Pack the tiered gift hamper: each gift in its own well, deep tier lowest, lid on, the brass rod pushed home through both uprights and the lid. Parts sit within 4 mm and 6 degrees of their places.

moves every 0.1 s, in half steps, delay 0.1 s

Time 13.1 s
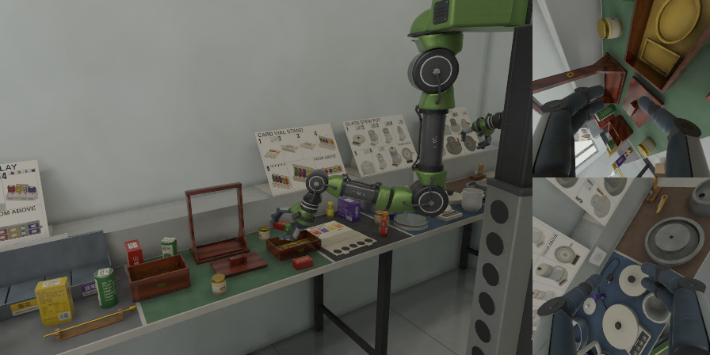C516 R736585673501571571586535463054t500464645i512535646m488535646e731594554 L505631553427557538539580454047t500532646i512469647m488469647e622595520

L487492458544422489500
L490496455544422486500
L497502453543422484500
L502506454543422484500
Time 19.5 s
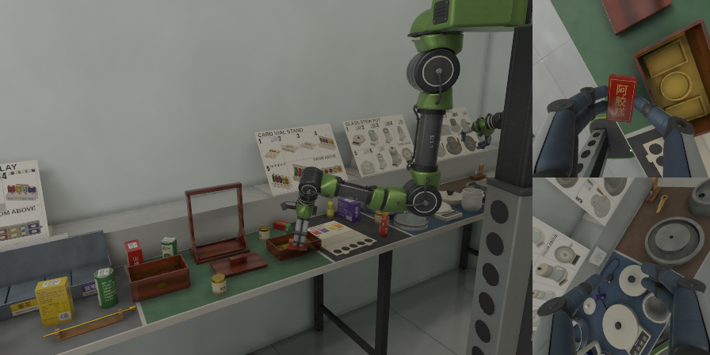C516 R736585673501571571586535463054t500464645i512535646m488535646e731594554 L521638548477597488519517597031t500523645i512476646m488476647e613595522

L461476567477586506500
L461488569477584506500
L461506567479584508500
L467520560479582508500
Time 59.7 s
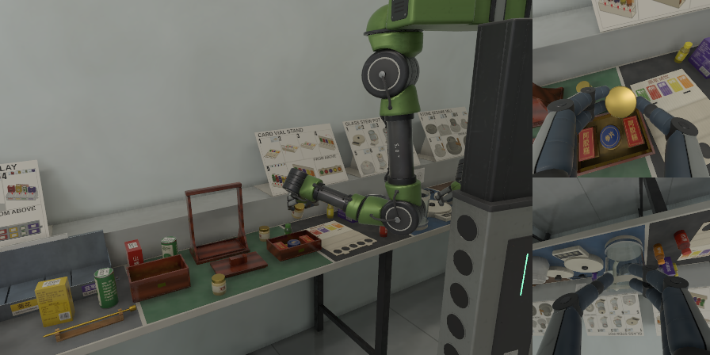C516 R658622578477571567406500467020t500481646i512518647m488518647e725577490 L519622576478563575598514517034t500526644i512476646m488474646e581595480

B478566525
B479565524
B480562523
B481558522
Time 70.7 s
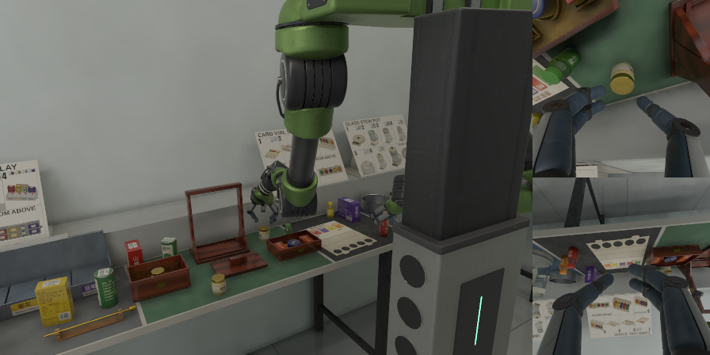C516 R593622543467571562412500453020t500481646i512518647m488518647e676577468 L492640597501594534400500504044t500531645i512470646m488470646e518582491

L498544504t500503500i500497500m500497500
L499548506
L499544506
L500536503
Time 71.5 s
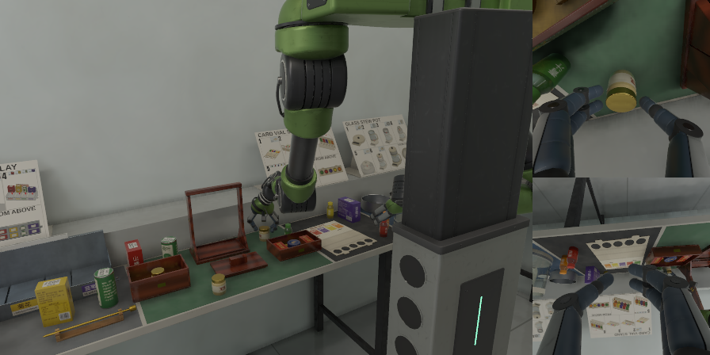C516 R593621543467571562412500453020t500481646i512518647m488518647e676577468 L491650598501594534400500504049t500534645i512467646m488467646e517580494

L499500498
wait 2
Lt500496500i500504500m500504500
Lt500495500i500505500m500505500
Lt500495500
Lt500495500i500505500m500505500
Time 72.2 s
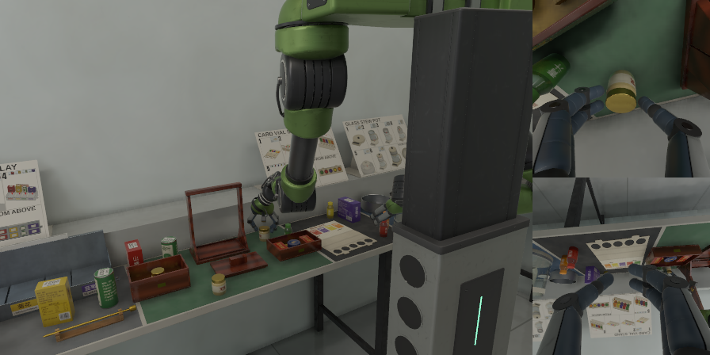C516 R593622543467571562412500453020t500481646i512518647m488518647e676577468 L491650598501594534400500504043t500530645i512471646m488470646e517580494

Lt500495500i500505500m500505500
Lt500500501i500505500m500505500
Lt500501500i500499500m500505500
Lt500495498i500503499m500502499
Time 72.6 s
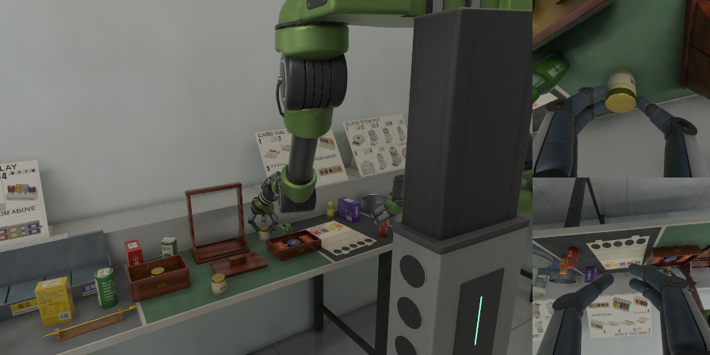C516 R593621543467571562412500453020t500481646i512518647m488518647e676577468 L491650598501594534400500504037t500529646i512474647m488475647e517580494

Lt500488496i500507498m500505498
Lt500486496i500509498m500507498
L500494497t500488497m500508498
L501478494500498500500i500509498
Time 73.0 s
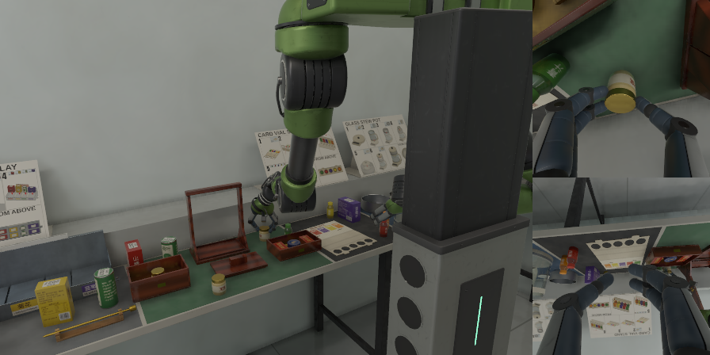C516 R593622543467571562412500453020t500481646i512518647m488518647e676577468 L491650598501594534400500504034t500526645i512474646m488475646e517580494

L502458489500496500500i500510498m500509498
L504432470500488500500
L503412449500478500500t500489497i500510497m500510497
L494400426500470500500t500487496i500511497m500511497
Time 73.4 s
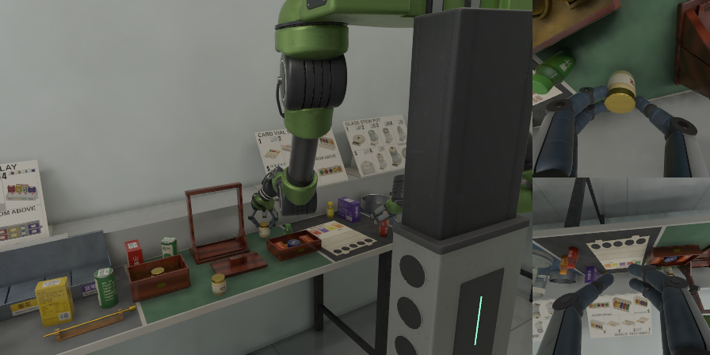C516 R593622543467571562412500453020t500481646i512518647m488518647e676577468 L492641595499594534400500498034t500526645i512474647m488475646e518582490

L484394411499466498500t500486496i500513497m500512497
L468398400499464498500t500485495i500513496
L455402395499462498500
L443412391500462500500
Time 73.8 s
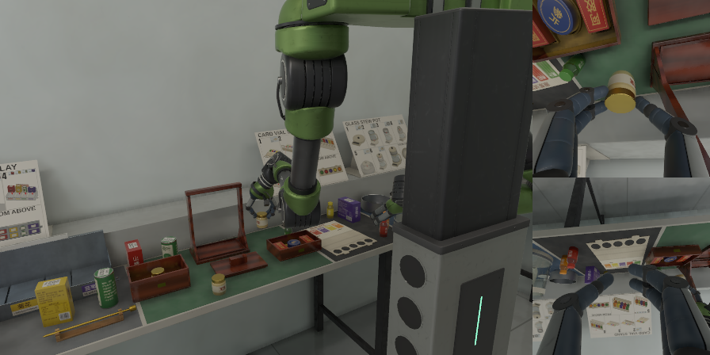C516 R593621543466571562412500453020t500481646i512518647m488518647e676577468 L488626580493594534402500480033t500525645i512475646m488475646e519587480

L432418389500460500500
L424428389500460500500
L417436390497460500500
L411442391497462500500
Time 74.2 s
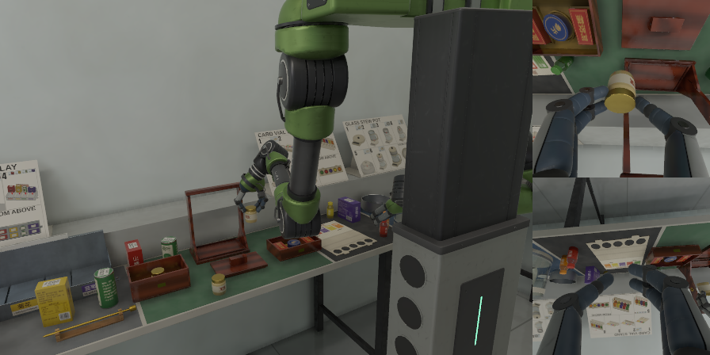C516 R593621543466571562412500453020t500481646i512518647m488518647e676577467 L478614563486594532409500460033t500525644i512475646m488475646e517590473

L406448390498462501500
L401454391498462501500
L398460393498460501500
L395466396500460500500
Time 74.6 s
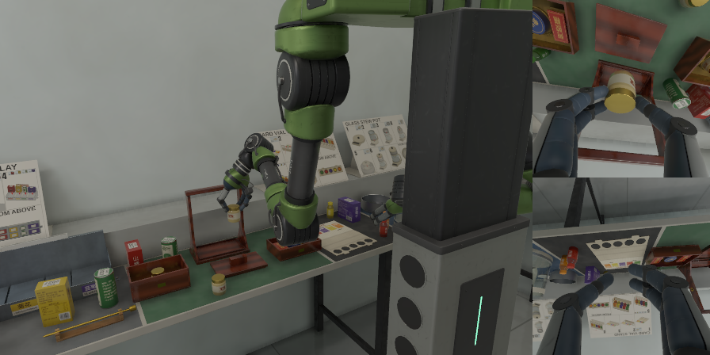C516 R592621543467571562412500453020t500481646i512518647m488518647e676577467 L463606546480594528419500442033t500525644i512475646m488475646e514592468

L391474398500460500500
L388480400498462501500
L385484403498462501500
L383490407498462501500
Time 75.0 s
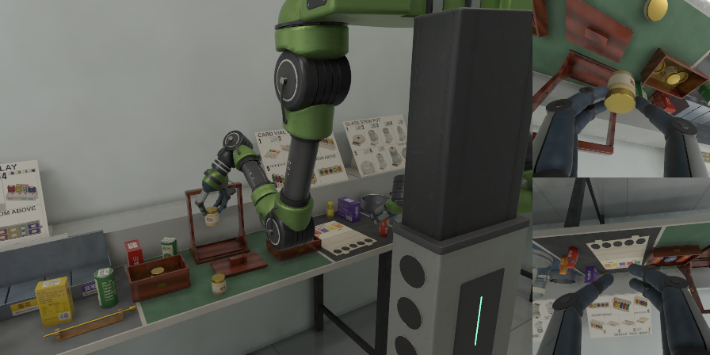C516 R592621543467571562412500453020t500481646i512518647m488518647e675577467 L446603530475594523433501426033t500525644i512474646m488475646e509592465

L379496409498460501500
L379506412498460501500
L376514418500462500500
L375526427500462500500
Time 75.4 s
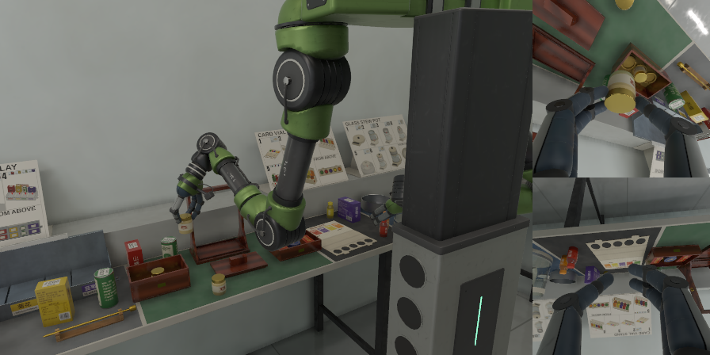C516 R592621543467571562412500453020t500481646i512518647m488518647e675577467 L427604516471594517450500414033t500525644i512474646m488475646e503591465

L375538434501462502500
L377554447500462503500
L383572463500462503500
L396588485498462501500
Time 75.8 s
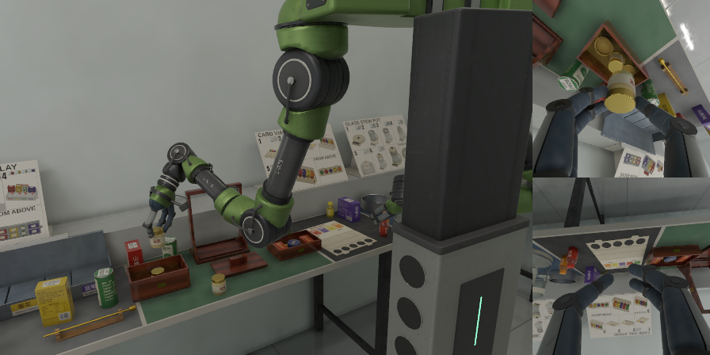C516 R592621543467571562412500453020t500481646i512518647m488518647e675577467 L407612507468594511468500405033t500525644i512474646m488475646e494588466

L411598506500464500500t500486496m500513496
L435592519501468502500
L458576524501476502500
L481548518501484502500
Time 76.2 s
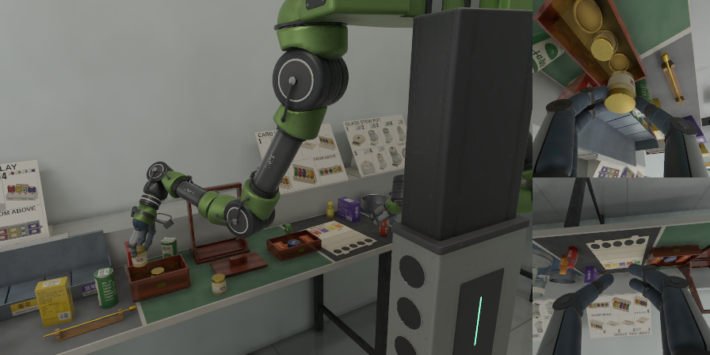C516 R592621543467571562412500453020t500481646i512518647m488518647e676577468 L395626508467594505486500401033t500526645i512475646m488475646e485582471

L494524512
hold
hold
hold
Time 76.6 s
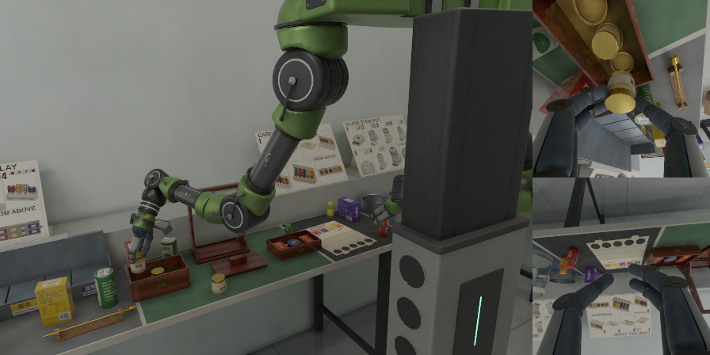C516 R592621542467571562412500453020t500481646i512518647m488518647e676577468 L394630509466594504490500401033t500526645i512475646m488475646e483581472

hold
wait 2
L502516499
L504534499498500501500
L504554499
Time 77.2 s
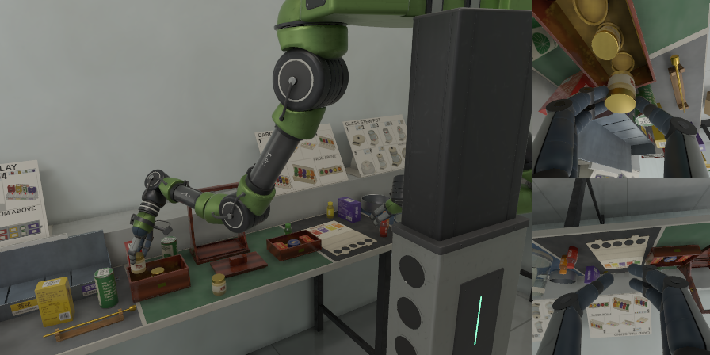C516 R592621543467571562412500453020t500481646i512518647m488518647e676577468 L394632510466594504489500401033t500526645i512475646m488475646e483581473

L504562499
L504562499
L504556499
L502544499
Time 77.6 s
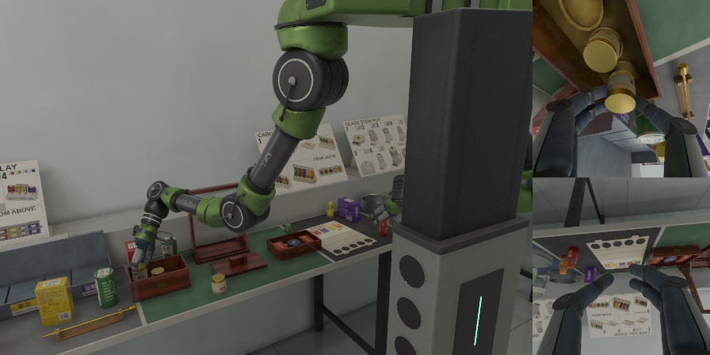C516 R592621543467571562412500453020t500481646i512518647m488518647e676577468 L394642510466594503490499401033t500526645i512475646m488475646e483581473

L502532499
L502524499
L503520498
hold
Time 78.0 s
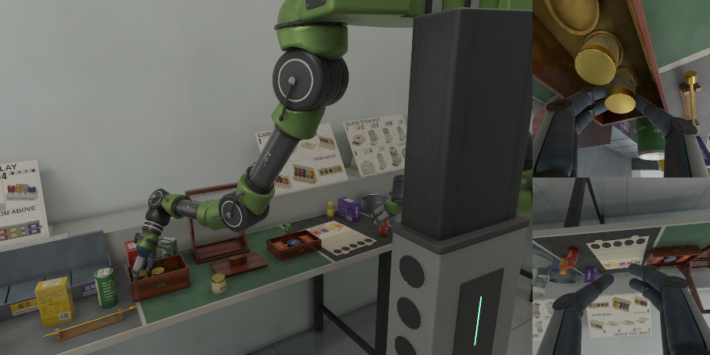C516 R592621543467571562412500453020t500481646i512518647m488518647e676577468 L394647510466594503490499401033t500526645i512475646m488475646e482580473

hold
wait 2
L502498499t500490497i500510497m500510497
Lt500496499i500503499m500503499
Lt500501500i500499500m500499500
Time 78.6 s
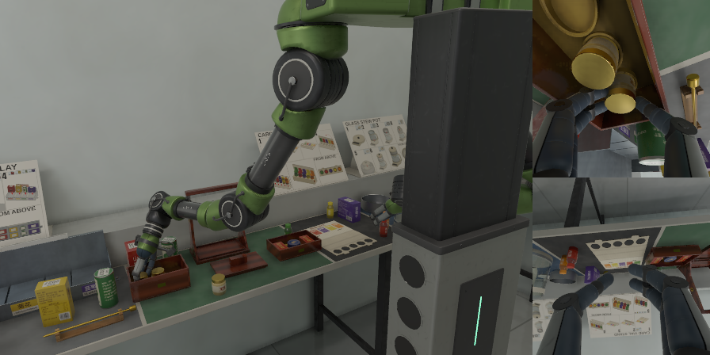C516 R592621543467571562412500453020t500481646i512518647m488518647e676577468 L394648510466594503490500401034t500526645i512474646m488475646e482580473

Lt500502500i500498500m500498500
Lt500502500i500497500m500497500
Li500498500m500498500
Lt500501500
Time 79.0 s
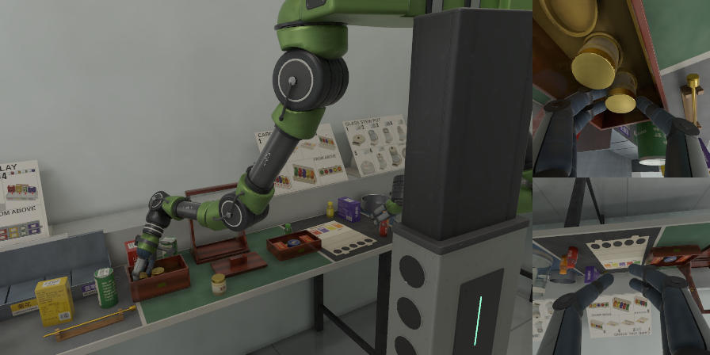C516 R592621543467571562412500453020t500481646i512518647m488518647e676577468 L394648510466594503490500401040t500529645i512472646m488472646e482580473

L502486499
L502472499
L502452499m500499500
L502438499504498502500
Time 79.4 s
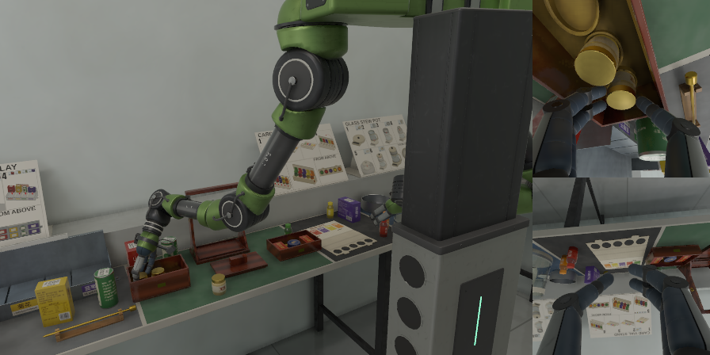C516 R592621543467571562412500453020t500481646i512518647m488518647e676577468 L394644510466594503490500401041t500529645i512471646m488472646e483581473

L505434497517488510500t500501500i500499500
L511438495534476520500m500499500
L523444494548466527500
L534448493558458530500
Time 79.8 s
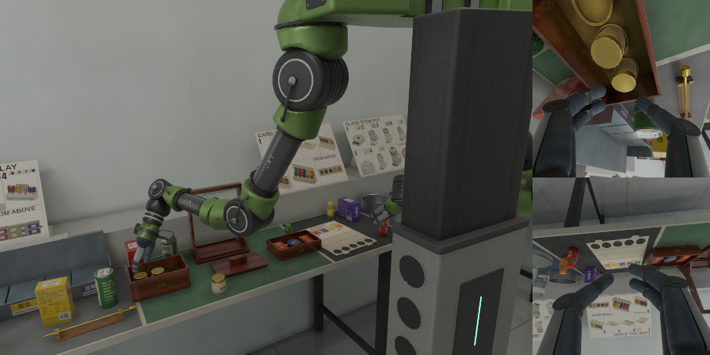C516 R592621543467571562412500453020t500481646i512518647m488518647e676577468 L395635510457590512499513401042t500530645i512471646m488471646e488585468

L546452492561452528500
L557458491565448523500
L566464493565446515500
L572470491565444508500
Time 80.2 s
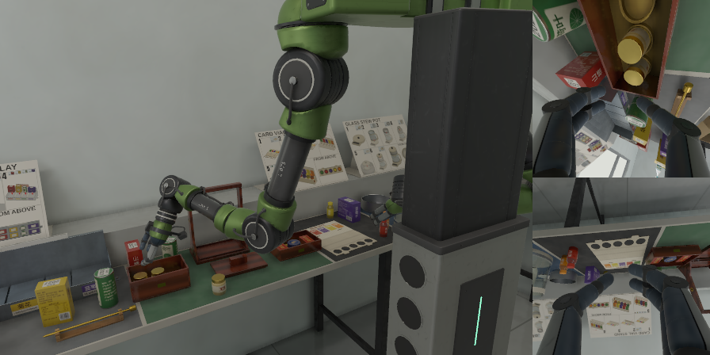C516 R592621542467571562412500453020t500481646i512518647m488518647e675577467 L403628509440575526520546414042t500530645i512471646m488471646e501591459

L577476492563442502500
L582480491561440496500
L586486493559438490500
L587488492557438484500
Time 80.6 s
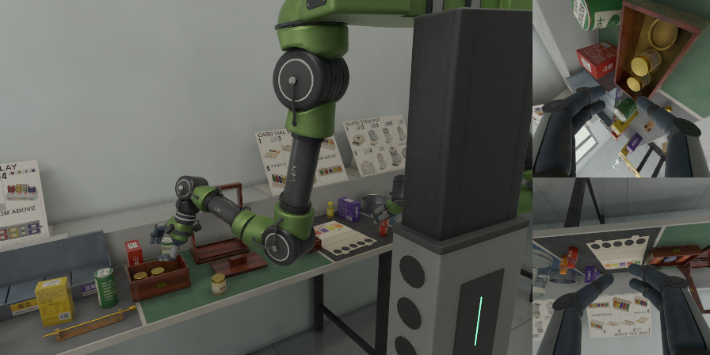C516 R592621543467571562412500453020t500481646i512518647m488518647e675577467 L415624509430565528543571444042t500530645i512471646m488471646e512595451

L587494492554436479500
L587496492549436473500
L589502494546436468500
L589506494542436463500
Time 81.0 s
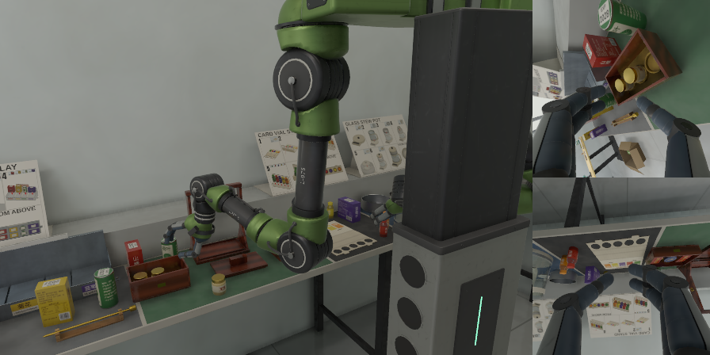C516 R592621542467571562412500453020t500481646i512518647m488518647e675577467 L429623508429567522565575484042t500530645i512471646m488471646e520595444

L586510493538436456500
L584514494533434453500
L580518495526436450500
L577524495521436446500t500501501
